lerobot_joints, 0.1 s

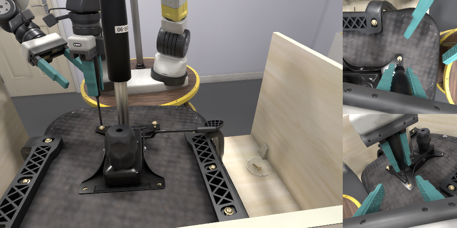R joints -14 -11 -45 137 51 55 -121, 434 -174 369, 47 68 -57, 82 -57 0, 74. L joints -25 20 15 99 -13 64 -60, 492 -114 356, 6 -6 -100, -96 26 -7, 27. Camera 1071 21 645, -82 10 -56, 13 99 -2
{"right_j1.pos": -14.5, "right_j2.pos": -10.6, "right_j3.pos": -45.2, "right_j4.pos": 136.8, "right_j5.pos": 51.3, "right_j6.pos": 55.2, "right_j7.pos": -120.9, "right_grip.pos": 67, "left_j1.pos": -24.8, "left_j2.pos": 19.7, "left_j3.pos": 15.0, "left_j4.pos": 98.7, "left_j5.pos": -13.1, "left_j6.pos": 63.7, "left_j7.pos": -60.4, "left_grip.pos": 25}

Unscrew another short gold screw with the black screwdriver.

{"right_j1.pos": -14.5, "right_j2.pos": -10.6, "right_j3.pos": -45.2, "right_j4.pos": 136.8, "right_j5.pos": 51.2, "right_j6.pos": 55.2, "right_j7.pos": -120.9, "right_grip.pos": 67, "left_j1.pos": -23.8, "left_j2.pos": 19.8, "left_j3.pos": 16.1, "left_j4.pos": 98.8, "left_j5.pos": -13.2, "left_j6.pos": 63.6, "left_j7.pos": -66.0, "left_grip.pos": 0}
